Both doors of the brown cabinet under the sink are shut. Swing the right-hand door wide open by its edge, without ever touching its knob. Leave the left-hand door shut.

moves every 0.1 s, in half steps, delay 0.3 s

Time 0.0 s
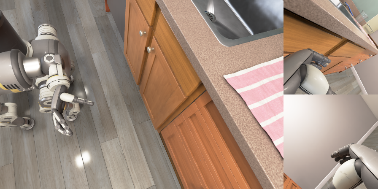C565 R469622280588510453453496412081t513490603i518589604m503590605r489590602l476588586e369610299 L481614424496514401405468499081t513510603i518411604m503411605r489410602l476412586e384622470

hold
Re496504512
Re490508530
Re488512542
R501502502502500499500e489510535
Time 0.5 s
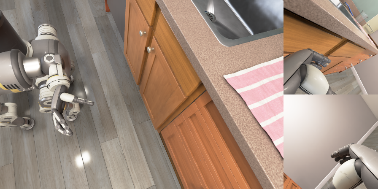C565 R469622280588510453453496412081t513490603i518589604m503590605r489590602l476588586e369610299 L481614424496514401405468499081t513510603i518411604m503411605r489410602l476412586e384622470

R509508506506496494500e505506509
R518514515512492486500e517500474
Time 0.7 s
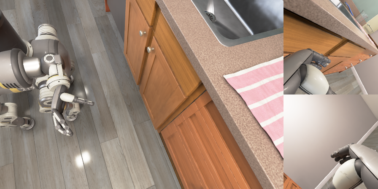C565 R469622280588510453453496412081t513490603i518589604m503590605r489590602l476588586e368611302 L481614424496514401405468499081t513510603i518411604m503411605r489410602l476412586e384622470

R526522519518490480500e526502466
R532526522523488477500e526510484
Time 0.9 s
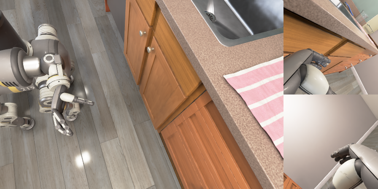C565 R469622281588510453453497412081t513490603i518589604m503590605r489590602l476588586e367612306 L481614424496514401405468499081t513510603i518411604m503411605r489410602l476412586e384622470

R534528526527488474500e520516502
R533530527527488474500e519516507
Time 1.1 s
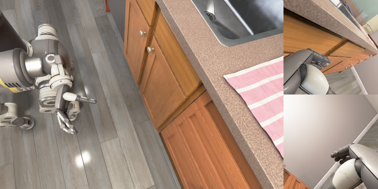C565 R472624283590506456456504410081t513490603i518589604m503590605r489590602l476588586e369612304 L481614424496514401405468499081t513510603i518411604m503411605r489410602l476412586e384622470

R533528527528488476500
R533528527529488475500
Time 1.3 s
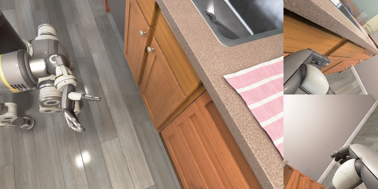C565 R475627285592502461461516409081t513490603i518589604m503590605r489590602l476588586e371613302 L481614424496514401405468499081t513510603i518411604m503411605r489410602l476412586e384622470

R534530529530488477500
R532530530529488478500
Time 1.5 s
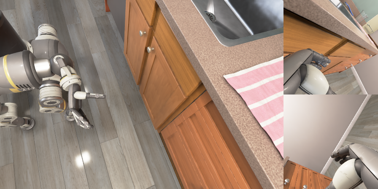C565 R479630288594496465467529410081t513490603i518589604m503590605r489590602l476588586e373615303 L481614424496514401405468499081t513510603i518411604m503411605r489410602l476412586e384622470

R530528531529490478500
R530528531531490479500
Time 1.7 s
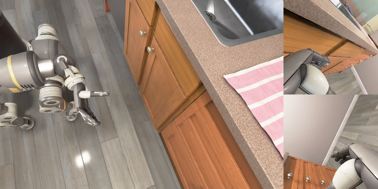C565 R483633291594491468474542413081t513490603i518589604m503590605r489590602l476588586e375616304 L481614424496514401405468499081t513510603i518411604m503411605r489410602l476412586e384622470

R530528531532490480500
R530528531532490480500
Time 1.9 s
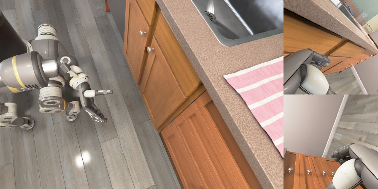C565 R486636295595487471482552417081t513490603i518589604m503590605r489590602l476588586e377618305 L481614424496514401405468499081t513510603i518411604m503411605r489410602l476412586e384622470

R530530533531490481500
R528530535532490483500e519510500
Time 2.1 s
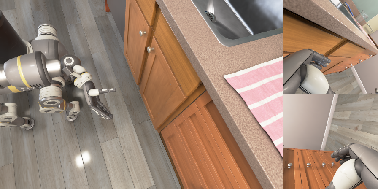C565 R489638298595483472489563423081t513490603i518589604m503590605r489590602l476588586e379620306 L481614424496514401405468499081t513510603i518411604m503411605r489410602l476412586e384622470

R525528534535490484500e522506489
R525526534535490484500e523506491
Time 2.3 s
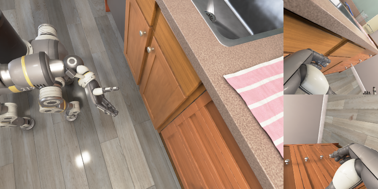C565 R493641301594479473497572431081t513490603i518589604m503590605r489590602l476588586e381621308 L481614424496514401405468499081t513510603i518411604m503411605r489410602l476412586e384622470

R525528537535492484500e522506494
R523528538535492484500
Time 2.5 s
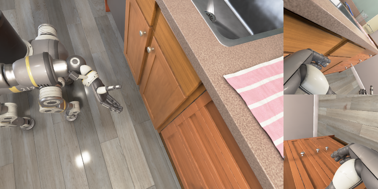C565 R496644305594476474504580441081t513490603i518589604m503590605r489590602l476588586e383622308 L481614424496514401405468499081t513510603i518411604m503411605r489410602l476412586e384622470

R523528538534492486500
R521528539535492488500
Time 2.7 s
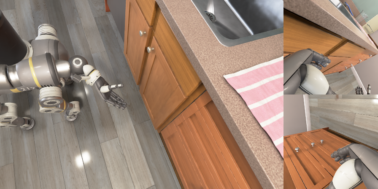C565 R498646308593474474510585449081t513490603i518589604m503590605r489590602l476588586e385623307 L481614424496514401405468499081t513510603i518411604m503411605r489410602l476412586e384622470

R519526540537492487500
R518526541538494489500e504512530
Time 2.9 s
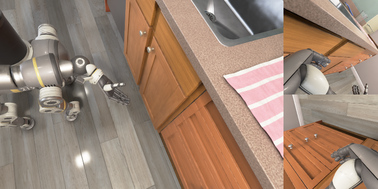C565 R501650313592471473518591464081t513490603i518589604m503590605r489590602l476588586e387624307 L481614424496514401405468499081t513510603i518411604m503411605r489410602l476412586e384622470

R517528543536494490500e505512535
R515528545536494490500
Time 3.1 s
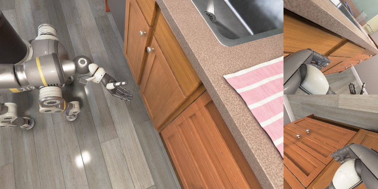C565 R503653317591471472523594477081t513490603i518589604m503590605r489590602l476588586e389625309 L481614424496514401405468499081t513510603i518411604m503411605r489410602l476412586e384622470

R515526545537494492500
R513526544538494493500
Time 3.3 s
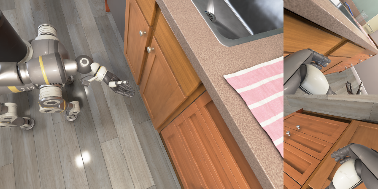C565 R504655320591471470526596487081t513490603i518589604m503590605r489590602l476588586e389626312 L481614424496514401405468499081t513510603i518411604m503411605r489410602l476412586e384622470

R512526547538494493500
R512526547538494493500
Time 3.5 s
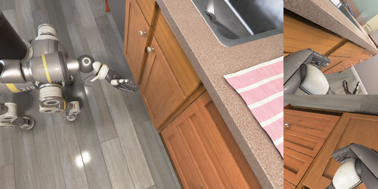C565 R506659326590472467531595504081t513490603i518589604m503590605r489590602l476588586e390627316 L481614424496514401405468499081t513510603i518411604m503411605r489410602l476412586e384622470

R509526546538494493500
R507526547537494496500
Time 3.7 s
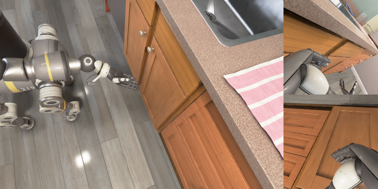C565 R508662331590474465533593518081t513490603i518589604m503590605r489590602l476588586e391628319 L481614424496514401405468499081t513510603i518411604m503411605r489410602l476412586e384622470

R507526550537496496500
R507526550538496498500
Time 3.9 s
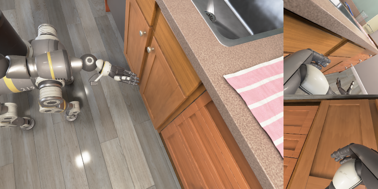C565 R509665336590477464535588532081t513490603i518589604m503590605r489590602l476588586e392629322 L481614424496514401405468499081t513510603i518411604m503411605r489410602l476412586e384622470

R507526550539496499500
R506524548539496499500
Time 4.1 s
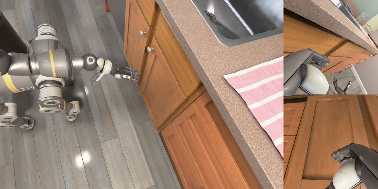C565 R510667341591481463536582544081t513490603i518589604m503590605r489590602l476588586e392630326 L481614424496514401405468499081t513510603i518411604m503411605r489410602l476412586e384622470

R505526551538496500500
R503526552538496500500
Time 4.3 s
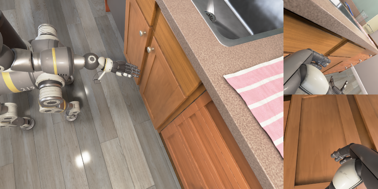C565 R511670347591485461536574556081t513490603i518589604m503590605r489590602l476588586e393630331 L481614424496514401405468499081t513510603i518411604m503411605r489410602l476412586e384622470

R503526552539496502500e512494565
R500526554539496502500e515500528
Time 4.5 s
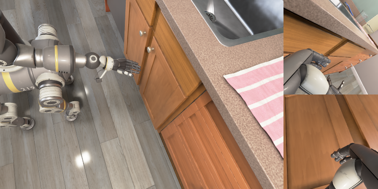C565 R511673351591490461535568565081t513490603i518589604m503590605r489590602l476588586e393630337 L481614424496514401405468499081t513510603i518411604m503411605r489410602l476412586e384622470

R502524550537498503500e517502508
R502524550538498505500e518504506
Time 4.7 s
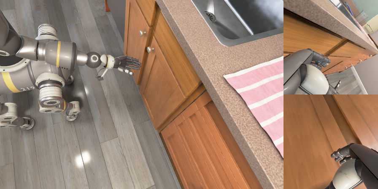C565 R512676358592497461534555576081t513490603i518589604m503590605r489590602l476588586e394630347 L481614424496514401405468499081t513510603i518411604m503411605r489410602l476412586e384622470

R502522550536496506500e519504500
R500524547535496507500e520504497
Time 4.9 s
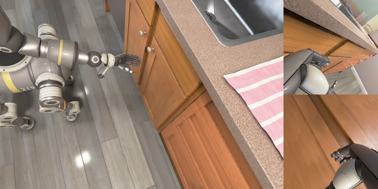C565 R512679363593503462533544584081t513490603i518589604m503590605r489590602l476588586e395629351 L481614424496514401405468499081t513510603i518411604m503411605r489410602l476412586e384622470

R501516537526498505500e517504497
R501512525518500506500
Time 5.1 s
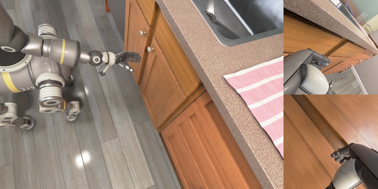C565 R512681367593508463532535588081t513490603i518589604m503590605r489590602l476588586e397630352 L481614424496514401405468499081t513510603i518411604m503411605r489410602l476412586e384622470

R501508513509500504500
hold
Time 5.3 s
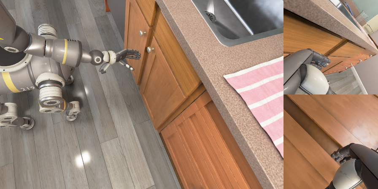C565 R512684374593517467530522593081t513490603i518589604m503590605r489590602l476588586e399630352 L481614424496514401405468499081t513510603i518411604m503411605r489410602l476412586e384622470

hold
hold
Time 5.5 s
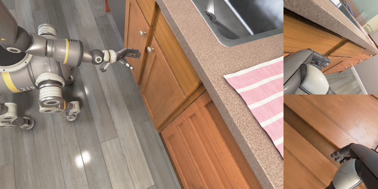C565 R512685376592520468529517594081t513490603i518589604m503590605r489590602l476588586e401630352 L481614424496514401405468499081t513510603i518411604m503411605r489410602l476412586e384622470

R505500501
R512502504
R526504508e526502505
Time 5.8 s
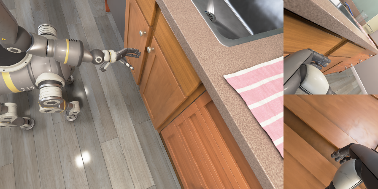C565 R512686376592520468529517594081t513490603i518589604m503590605r489590602l476588586e401630352 L481614424496514401405468499081t513510603i518411604m503411605r489410602l476412586e384622470

R536506513e541504506
R540506516e545504505
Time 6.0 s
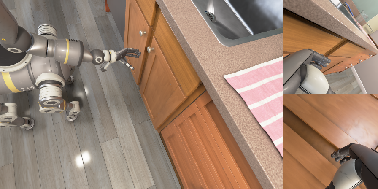C565 R513686376592520468529517594081t513490603i518589604m503590605r489590602l476588586e401630352 L481614424496514401405468499081t513510603i518411604m503411605r489410602l476412586e384622470

R537506515e543502505
R533504513e538502505
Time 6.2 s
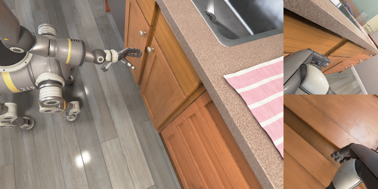C565 R515686377592520468529517594081t513490603i518589604m503590605r489590602l476588586e404631353 L481614424496514401405468499081t513510603i518411604m503411605r489410602l476412586e384622470

R530502510e534502503
R521502504e524502497
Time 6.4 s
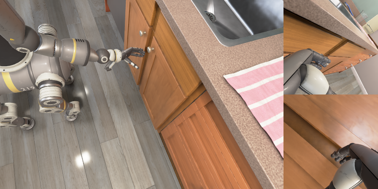C565 R519687379592520468529517594081t513490603i518589604m503590605r489590602l476588586e409631353 L481614424496514401405468499081t513510603i518411604m503411605r489410602l476412586e384622470

R517500497e518502491
R511500487e511504484
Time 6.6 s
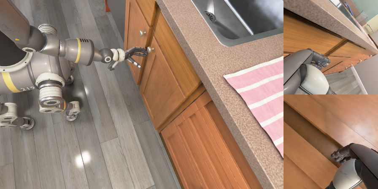C565 R523687380592520468529517594081t513490603i518589604m503590605r489590602l476588586e413631354 L481614424496514401405468499081t513510603i518411604m503411605r489410602l476412586e384622470

R510500482e508506479
R511500479e508506479
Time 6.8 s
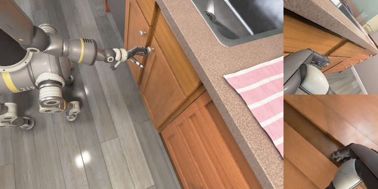C565 R526687381592520468529517594081t513490603i518589604m503590605r489590602l476588586e416631354 L481614424496514401405468499081t513510603i518411604m503411605r489410602l476412586e384622470

R512500474500502500500e508504479
R515500470m500497501e510502478
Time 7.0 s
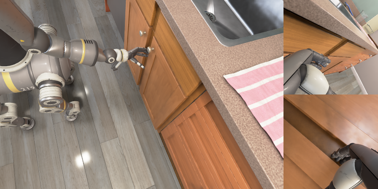C565 R527687380593520468529517594081t513490603i518589604m503590605r490590602l476588586e417632352 L481614424496514401405468499081t513510603i518411604m503411605r489410602l476412586e384622470

R517500466i500495502m500494502e511502479
R519500463i500492503m500491502r499495502e512502481
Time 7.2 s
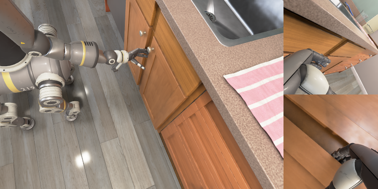C565 R527688378593520469528517594081t513490603i518591603m503592604r490591602l476588586e417632350 L481614424496514401405468499081t513510603i518411604m503411605r489410602l476412586e384622470

R522500459i500489504m500488503r499492503e511502484
R522500456i500486506m501484504r499489504e512502488
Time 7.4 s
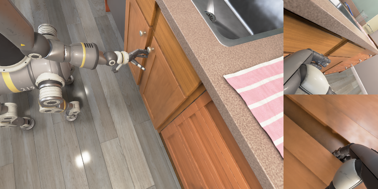C565 R527688377593521470528516595081t513490603i518595602m503596603r490595600l476588586e418633347 L481614424496514401405468499081t513510603i518411604m503411605r489410602l476412586e384622470

R522500456i500482507m501481505r499486505
R522500456i500479508m501477506
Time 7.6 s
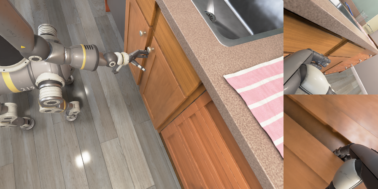C565 R528687376593521471526516595081t513490603i518598600m503600602r490598599l476588586e418633344 L481614424496514401405468499081t513510603i518411604m503411605r489410602l476412586e384622470

R521500457i500476509m500475506r500483506l500497502
Ri500474509m500472506r500481506
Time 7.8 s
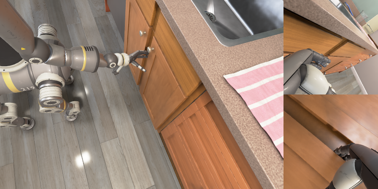C565 R528687375594521472525516595081t513489603i518601599m503602601r489600598l476590584e419633342 L481614424496514401405468499081t513510603i518411604m503411605r489410602l476412586e384622470

R518502456i500471509m500470506r499480506l500496502
R517502455i499470509m500468505r499478506l500496502
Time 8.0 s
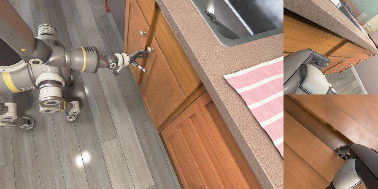C565 R528687375594521473524516596081t513489603i518601599m503602601r489600598l476590584e419633341 L481614424496514401405468499081t513510603i518411604m503411605r489410602l476412586e384622470

R518502452i499468509m500466505r499476506
R517502450i499467509m500464504r500475506l500496502
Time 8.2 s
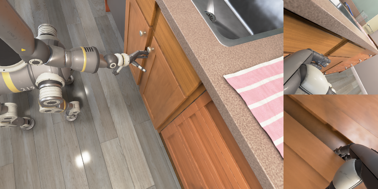C565 R528687375594521473524516596081t513489603i518600599m503602601r490599599l477590585e419633341 L481614424496514401405468499081t513510603i518411604m503411605r489410602l476412586e384622470

R516500448m501463503r500474506l500496502
R514500447i500468508m501463503r500474505l500498502
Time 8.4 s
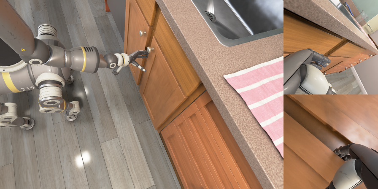C565 R528687376594521473524516596081t513489603i518599600m503601602r490598599l477589585e418633341 L481614424496514401405468499081t513510603i518411604m503411605r489410602l476412586e384622470

R515500444m500464502r500474505l500498501
R513500445499514498500i499470507m500464501r500474504l500498501
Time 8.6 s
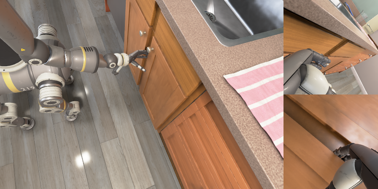C565 R527687376594521473524516596081t513489603i518597601m503599603r489596600l477587586e418633341 L481614424496514401405468499081t513510603i518411604m503411605r489410602l476412586e384622470

R507500446i499470507r500474504l500501499
R498500447496512498500i499470506r500474504l500503498
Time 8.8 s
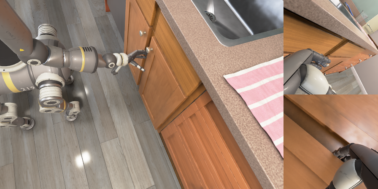C565 R526687376594521474523516596081t513489603i518595602m504596604r490594601l477586587e417633341 L481614424496514401405468499081t513510603i518411604m503411605r489410602l476412586e384622470

R490500450l500504498
R482500448497512499500i499472505m500468499
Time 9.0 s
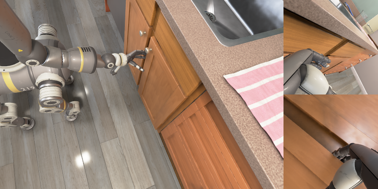C565 R524687376594521474523516596081t513490603i518593603m504594604r490592601l477584587e416633340 L481614424496514401405468499081t513510603i518411604m503411605r489410602l476412586e384622470

R476500449499512498500
R473498448499510498500i499477503m500473499r499482501l500499501
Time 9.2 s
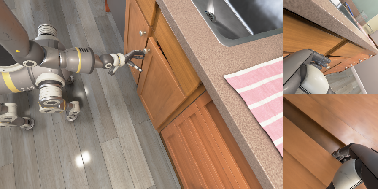C565 R522687375595521475522516596081t513490603i518590604m504591605r490589602l477586586e413633339 L481614424496514401405468499081t513510603i518411604m503411605r489410602l476412586e384622470

R472498449i499481503m500476499r499486501
R475498452499508498500i499485502m500480499r499489501l499500500
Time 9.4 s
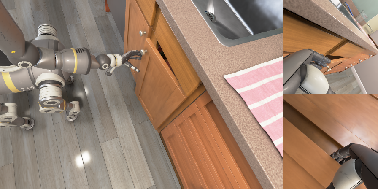C565 R517688374595521475521516596081t513490603i518586605m503587606r490585604l477588585e409633337 L481614424496514401405468499081t513510603i518411604m503411605r489410602l476412586e384622470

R480496459i500489501m500483499r500491500
R481496469i500493501m500487499r500496500
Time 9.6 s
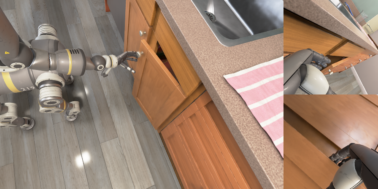C565 R512688372595521476521516596079t513490603i518580607m503582606r490580604l477588585e404633335 L481614424496514401405468499081t513510603i518411604m503411605r489410602l476412586e384622470

R483496480i500497500m500490499r500499500l500501499
R487496494501510497500i499502499m500494500r500502500e480494521
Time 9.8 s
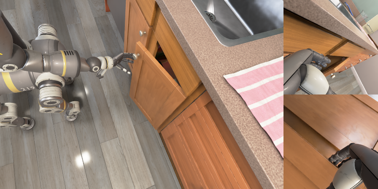C565 R507688370595521476520517596076t513490603i518577608m503579606r489577605l477588586e400632333 L481614424496514401405468499081t513510603i518411604m503411605r489410602l476412586e384622470

R489498505499510498500i499505499m500498500r500505499
R493498511499508498500i499509498m500501500r500512498
